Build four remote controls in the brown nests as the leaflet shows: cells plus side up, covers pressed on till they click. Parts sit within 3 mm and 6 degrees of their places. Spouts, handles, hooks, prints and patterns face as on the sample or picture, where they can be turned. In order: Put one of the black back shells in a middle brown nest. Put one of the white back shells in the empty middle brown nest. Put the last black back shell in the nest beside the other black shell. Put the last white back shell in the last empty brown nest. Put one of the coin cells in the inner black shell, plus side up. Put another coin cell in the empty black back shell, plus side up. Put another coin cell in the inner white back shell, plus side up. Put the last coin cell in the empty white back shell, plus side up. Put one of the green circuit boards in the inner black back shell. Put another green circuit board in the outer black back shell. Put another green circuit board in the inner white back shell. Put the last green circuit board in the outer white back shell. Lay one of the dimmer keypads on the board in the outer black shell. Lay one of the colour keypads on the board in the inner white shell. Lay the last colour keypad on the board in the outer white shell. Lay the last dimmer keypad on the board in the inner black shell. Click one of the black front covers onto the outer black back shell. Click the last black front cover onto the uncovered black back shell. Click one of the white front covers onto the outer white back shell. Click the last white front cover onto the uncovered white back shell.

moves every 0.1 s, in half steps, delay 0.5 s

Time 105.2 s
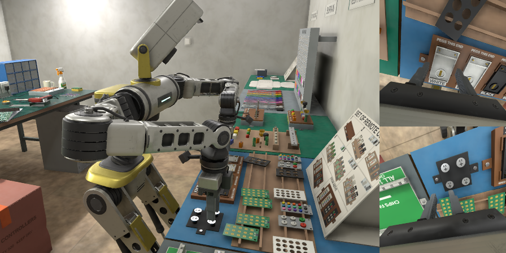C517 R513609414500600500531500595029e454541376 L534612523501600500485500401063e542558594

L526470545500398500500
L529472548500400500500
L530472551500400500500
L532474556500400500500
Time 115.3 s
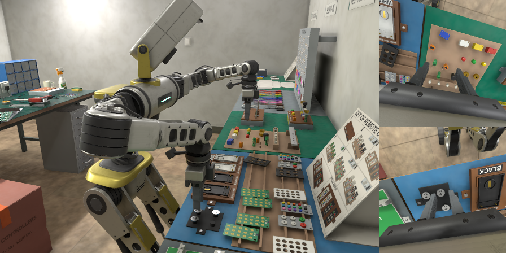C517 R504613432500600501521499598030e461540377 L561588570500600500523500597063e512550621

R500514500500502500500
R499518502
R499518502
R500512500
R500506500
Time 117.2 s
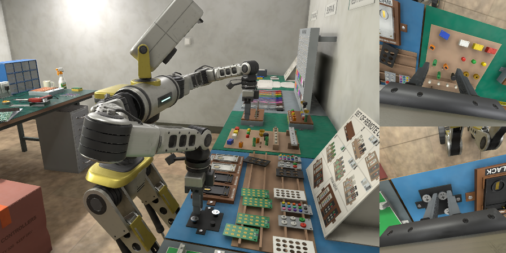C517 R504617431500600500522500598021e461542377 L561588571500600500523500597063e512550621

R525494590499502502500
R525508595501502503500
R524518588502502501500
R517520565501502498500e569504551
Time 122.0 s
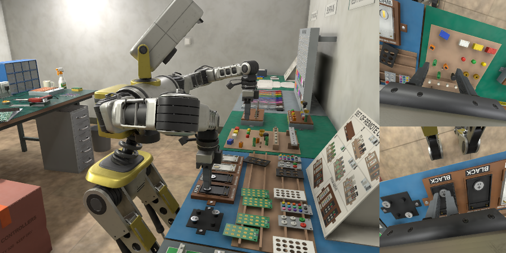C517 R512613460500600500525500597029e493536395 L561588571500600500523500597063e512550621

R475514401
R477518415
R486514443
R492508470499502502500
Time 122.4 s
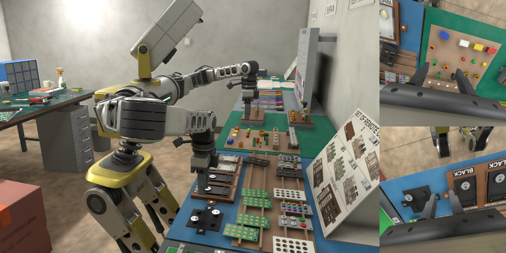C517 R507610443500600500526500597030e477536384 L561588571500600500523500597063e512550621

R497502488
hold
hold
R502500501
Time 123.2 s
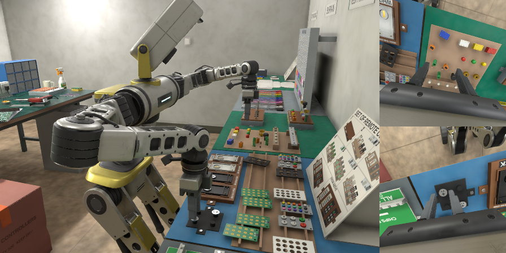C517 R501614421500600500527500596030e448544375 L561588571500600500523500597063e512550621

R500518500500498500500
R500516500
R500512500
R500508500
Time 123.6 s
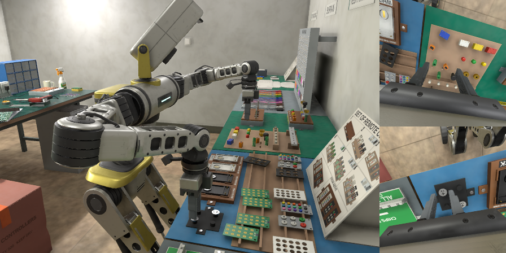C517 R502614422500600500526500596030e449543375 L561588571500600500523500597063e512550621

hold
hold
R500500500500500500490
hold
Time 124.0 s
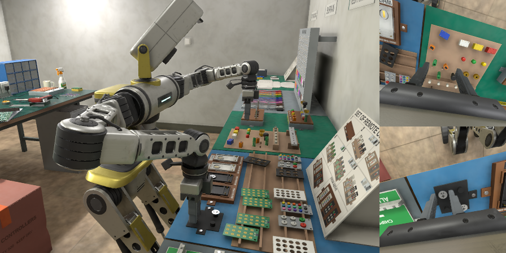C517 R501617422500600500525500597030e449544375 L561588571500600500523500597063e512550621

R500498500500500500497
R500490500
R499482502
R500476504500498500496
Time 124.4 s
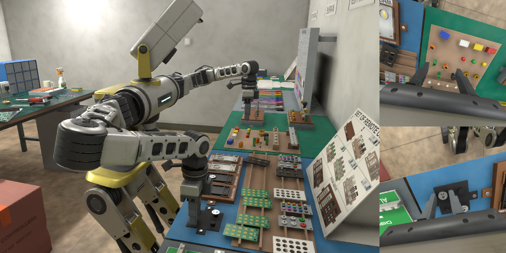C517 R502618422500600500525500597024e450545375 L561588571500600500523500597063e512550621

R503474508500500500509e505484502
R508474526
R512478547
R517480569
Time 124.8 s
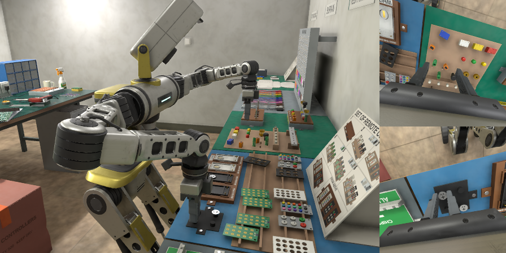C517 R502617422500600500525500597020e449545375 L561588571500600500523500597063e512550621

R521482584
R523484594
R524486597e607466551
R525488595e603470562
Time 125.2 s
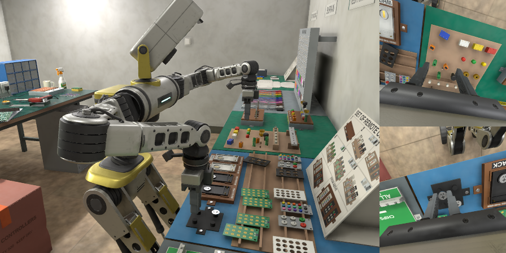C517 R503611425500600500525500597021e451542375 L561588571500600500523500597063e512550621

R525492595e597478568
R524498597e592490577
R525502599e585494583
R525508599
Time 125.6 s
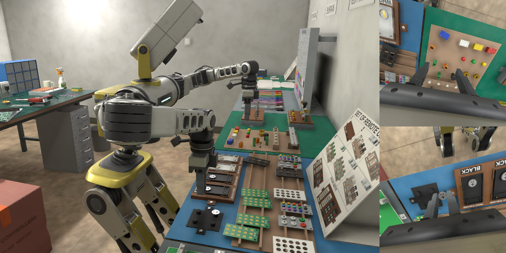C517 R507607444500600500525500597021e471536381 L561588571500600500523500597063e513550621

R525512599
R526514602
R527518600
R525522595
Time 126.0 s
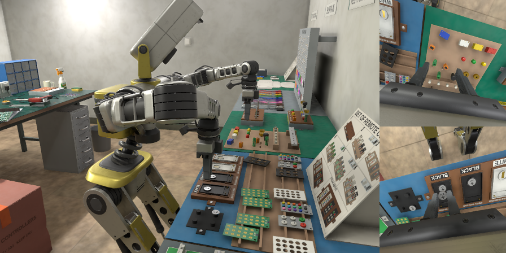C517 R512606464499600500525501597021e492530395 L561588571500600500523500597063e512550621

R521524584e533514587
R516522562e521512565
R509518537
R506514516
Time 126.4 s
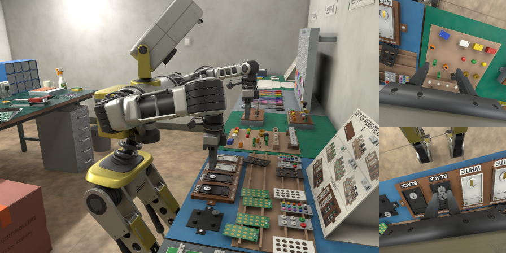C517 R518609486499600500525500597021e508532415 L561588571500600500523500597063e513550621

R503510503
hold
hold
hold
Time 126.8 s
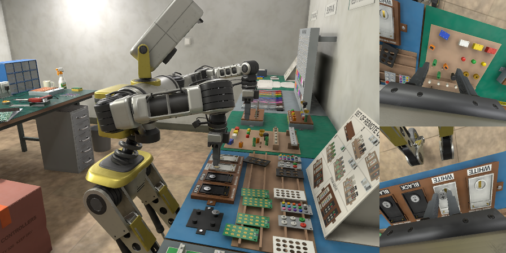C517 R522614502499600500525500597021e516535433 L561588571500600500523500597063e513550621

R500504500
R501508498
R501508498
R500504500500498500510
R500502500498498499506
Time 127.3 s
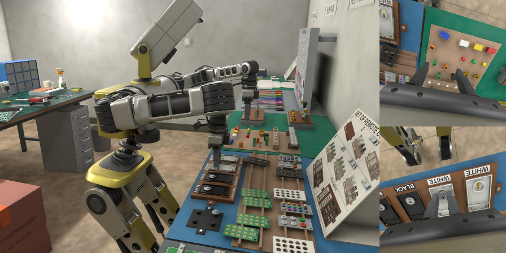C517 R522615503500600500525500597021e516537435 L561588571500600500523500597063e512550621

hold
hold
hold
R500496500
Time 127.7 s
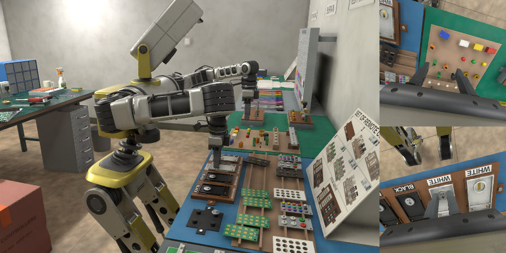C517 R523616503500600500525500597021e517538435 L561588571500600500523500597063e512550621

R499492502
hold
R498498499
R498500499502500501486
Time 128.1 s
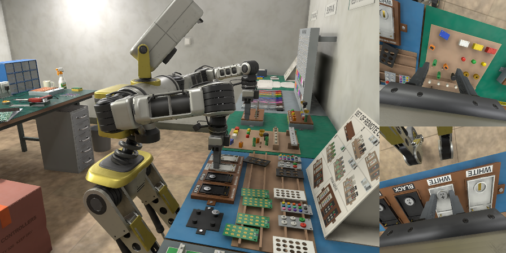C517 R523617503500600499524501597031e517538435 L561588571500600500523500597063e512550621

hold
hold
R500504500
R500508500
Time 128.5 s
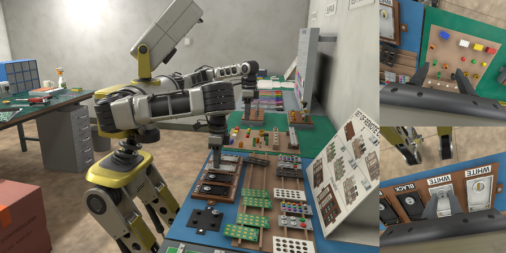C517 R523616503500600499524501597027e517537435 L561588571500600500523500597063e512550621

R500512500
R501516498
R501518498
R501520498
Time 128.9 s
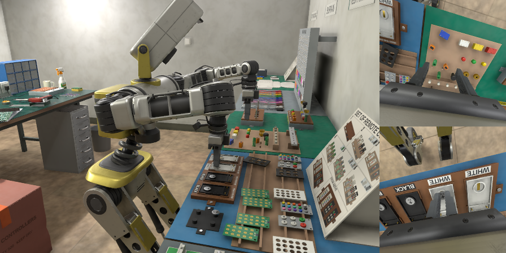C517 R522616503500600500524500597013e516537435 L561588571500600500523500597063e512550621

hold
hold
R501512498
R501502498
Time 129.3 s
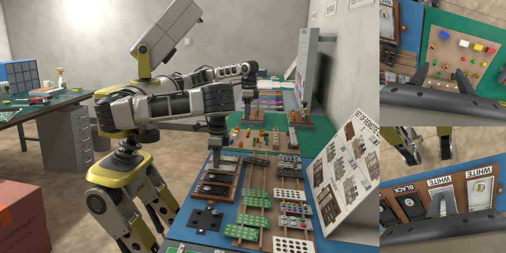C517 R522617503500600500524500597013e517538435 L561588571500600500523500597063e512550621

R502488496
R500476491500500500517
R499470473
R497474453
R495478429
R493482413
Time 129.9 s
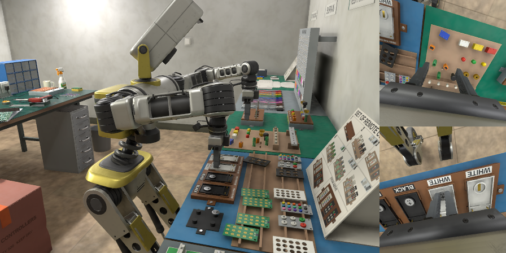C517 R522616503500600500524500597013e517538435 L561588571500600500523500597063e512550621

R493484404
R493488400498500499500e447486412
R492494397e440490414
R491500395e431496414
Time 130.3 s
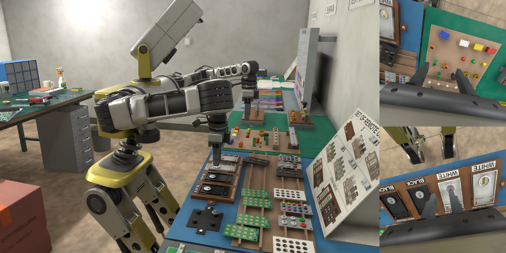C517 R522611495500600500524500597030e515535429 L561588571500600500523500597063e512550621

R491506393
R492510391
R491516388
R491520388
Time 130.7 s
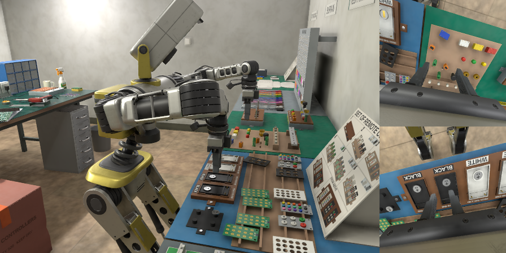C517 R520608475501600500524500597030e505532410 L561588571500600500523500597063e512550621

R492520397
R493518413e429512463
R495512443
R498506471
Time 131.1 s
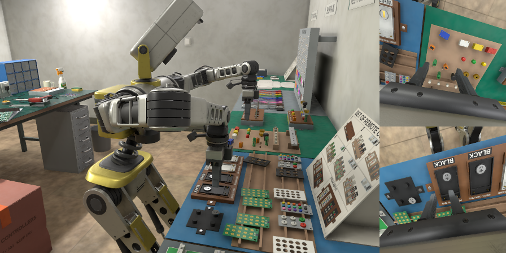C517 R518609452501600500524500597030e489533392 L561588571500600500523500597063e512550621

R500502489
hold
R500500500
hold
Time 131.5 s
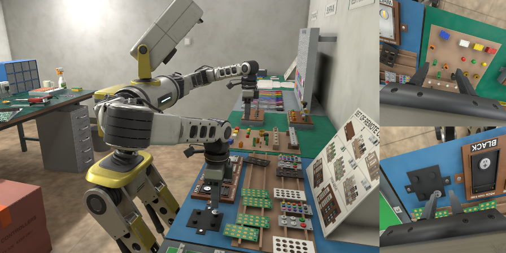C517 R517613431500600500524500597030e471538381 L561588570500600500523500597063e512550621

R500500500
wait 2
R500506500
R500514500
R500518500
R499518502
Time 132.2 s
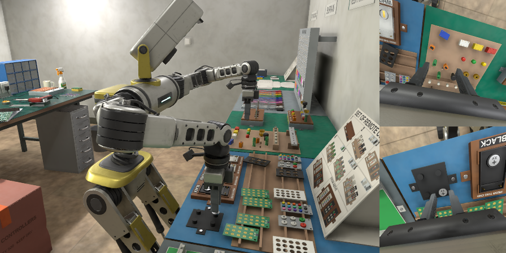C517 R516614429500600500524500597030e468538379 L561588571500600500523500597063e512550621

R500514500
R500508500
hold
hold
R500500500500502500490
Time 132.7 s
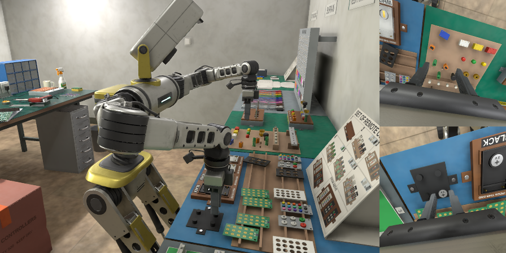C517 R516616429500600500524500597030e469539379 L561588571500600500523500597063e512550621

hold
R500500500500500500500
hold
R500498500
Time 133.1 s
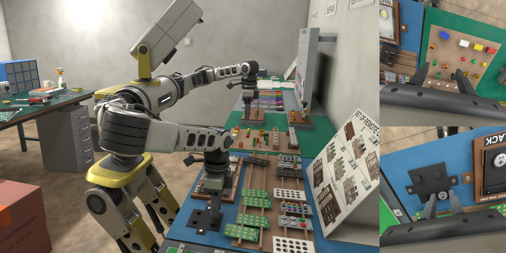C517 R516618429500600500524500597030e469540379 L561588571500600500523500597063e512550621

R500492500
R500482500
R501476503
R502472510
R503474528
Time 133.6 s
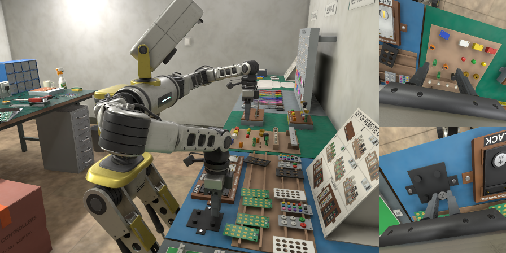C517 R516618429500600500525500597021e469540379 L561588571500600500523500597063e512550621

R505480548
R509482572
R511482586e573474542
R512484595502500501500e579474553
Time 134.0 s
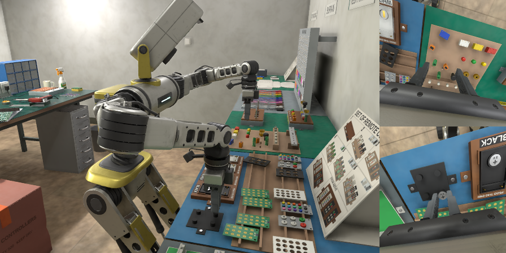C517 R517614430500600500525500597021e469539379 L561588571500600500523500597063e512550621

R511486597
R511488597
R511492597
R512496600
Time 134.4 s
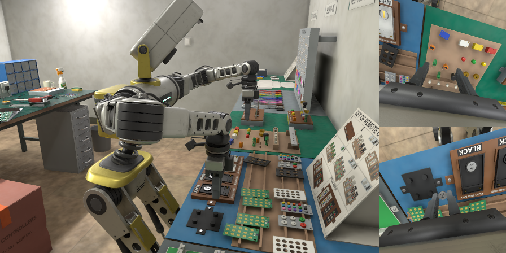C517 R518609441500600499525501597021e476536383 L561588571500600500523500597063e512550621

R512498600e563490588
R513502602e558496590
R513504602e551504591
R513510602e545510595
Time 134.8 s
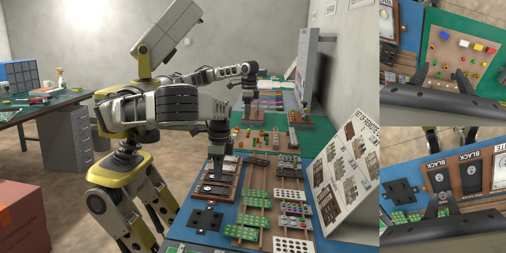C517 R520606462500600500525500597021e493532396 L561588571500600500523500597063e513550621

R513512602
R512514604
R512516604
R510520599
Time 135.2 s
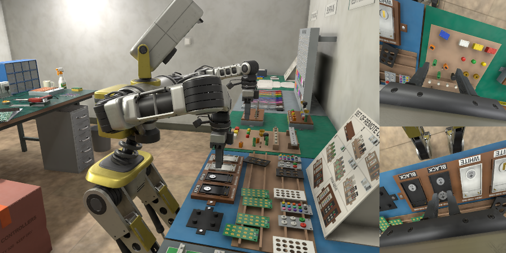C517 R523606484500600500525500597021e507530414 L561588571500600500523500597063e513550621

R510522588
R509522561
R508518536
R504514515
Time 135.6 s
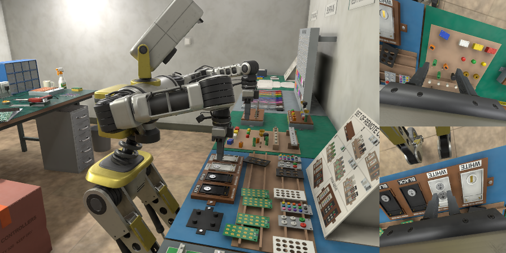C517 R526609506500600500525500597021e516533435 L561588571500600500523500597063e512550621

R500508504
R500504500
hold
hold
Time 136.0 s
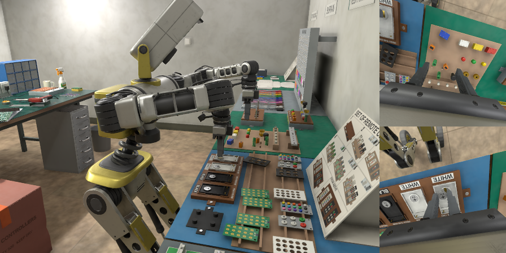C517 R528614522500600500525500597021e518539453 L561588571500600500523500597063e512550621

R501500498
hold
hold
R500504500
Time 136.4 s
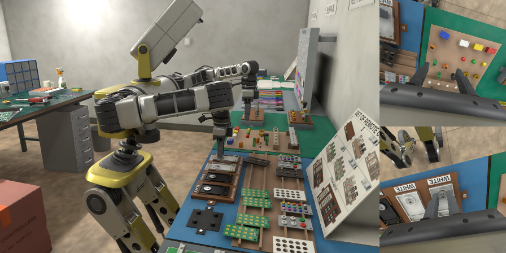C517 R528615524500600500525500597021e518540455 L561588571500600500523500597063e512550621

R500508500
R500508500
R500504500500500500506
hold
hold
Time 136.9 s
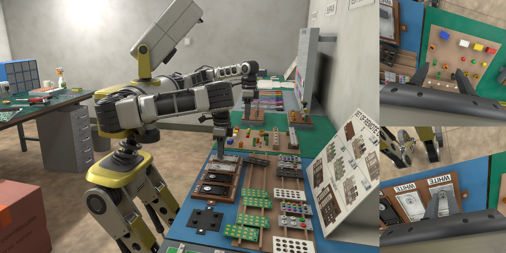C517 R528615524500600500525500597021e518540455 L561588571500600500523500597063e512550621

hold
hold
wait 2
R500496500
R500492500
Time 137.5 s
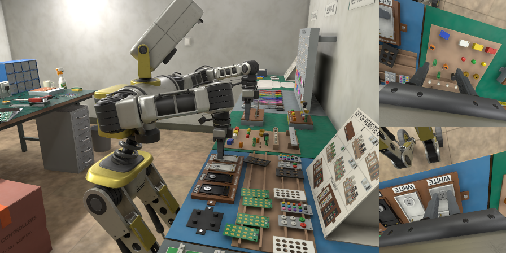C517 R528616524500600500525500597021e518541455 L561588571500600500523500597063e512550621

hold
hold
R500500500500500500486
hold
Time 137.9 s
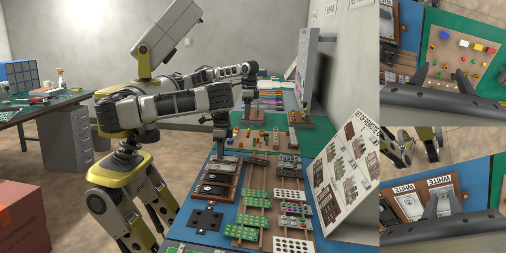C517 R528616524500600500525500597027e518541455 L561588571500600500523500597063e512550621

hold
hold
hold
R500504500
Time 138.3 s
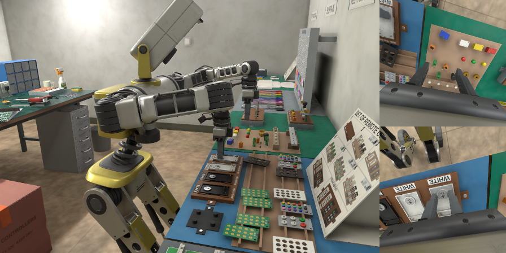C517 R528615524500600500525500597021e518540455 L561588571500600500523500597063e512550621

R500508500
R500512500
R500516500
R500518500
R500520500
hold
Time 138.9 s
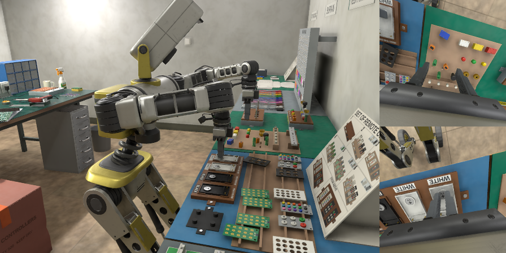C517 R528616524500600500525500597013e518540455 L561588571500600500523500597063e512550621

hold
R500510500
R500500500
R502488496500502500500
R501474492500506500540
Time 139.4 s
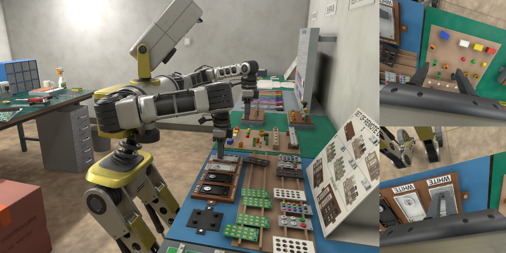C517 R528617524500600500525500597013e518541455 L561588570500600500523500597063e512550621

R505470474500516500540
R512476455500528500540
R517480433500540500540
R522482418500550500540
R523484410500554500540e485472421
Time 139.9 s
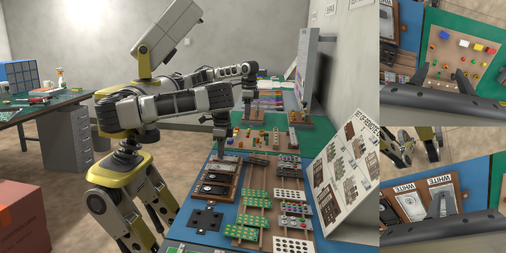C517 R528615523500600500526500597013e518540455 L561588571500600500523500597063e512550621

R525486406500554500540
R525490406499554502529
R525496401499556502500
R526500400498556499500
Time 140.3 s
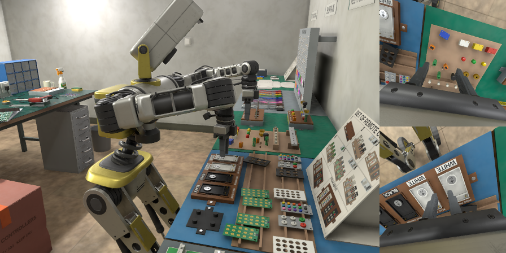C517 R531610512500600500548500588040e518536446 L561588571500600500523500597063e512550621

R527504398498554499500
R527508396500554500500
R528512394500554500500e463500437
R527518392500554500500e464502444
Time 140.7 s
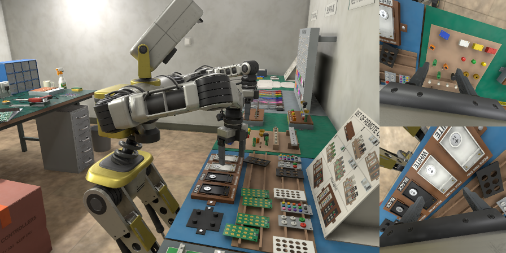C517 R536607492500600500579500562094e514531429 L561588571500600500523500597063e512550621

R528520394500554500500
R525520401499548502500
R522516418497540501500
R513510447498526499500
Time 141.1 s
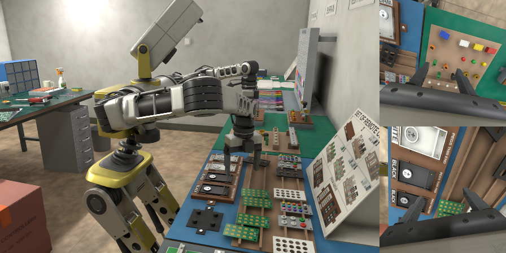C517 R542608470500600500597500525094e507531413 L561588571500600500523500597063e512550621

R506506472500514500500
R502504490500506500500
hold
hold
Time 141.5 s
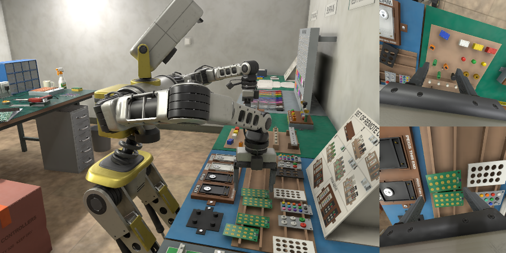C517 R547612448499600500599501488094e499533402 L561588570500600500523500597063e512550621

hold
hold
R500508500
R500516500
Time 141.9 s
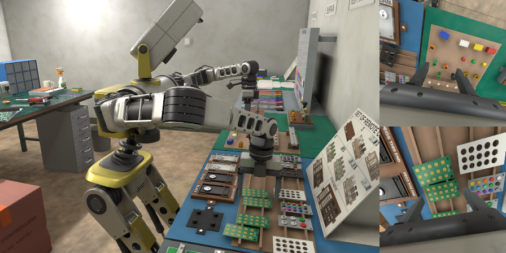C517 R548614442500600500597500478094e497534398 L561588571500600500523500597063e512550621

R500520500
R500518500
R500514500
R500508500
R500504500
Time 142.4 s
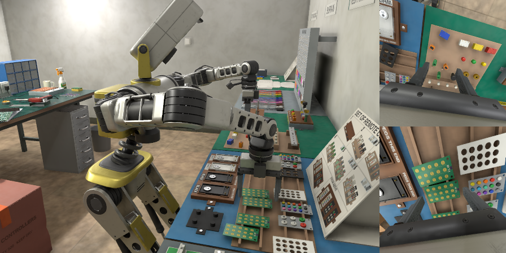C517 R548615443500600500598500478094e497534399 L561588571500600500523500597063e512550621

hold
hold
R500500500500498500490
hold
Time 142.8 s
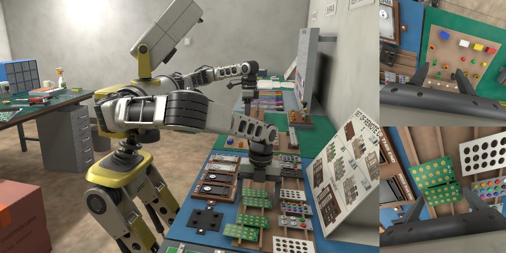C517 R548618443500600500598500478094e498536399 L561588571500600500523500597063e512550621

hold
hold
R500498500
R500490500
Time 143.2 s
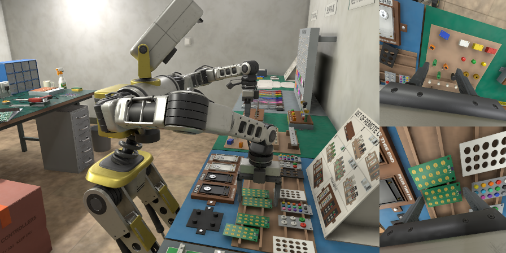C517 R548618443500600500598500478091e498536399 L561588571500600500523500597063e512550621

R500480500
R499472502
R495470506
R486474520
R475478535500502500500
R465482552e506476516
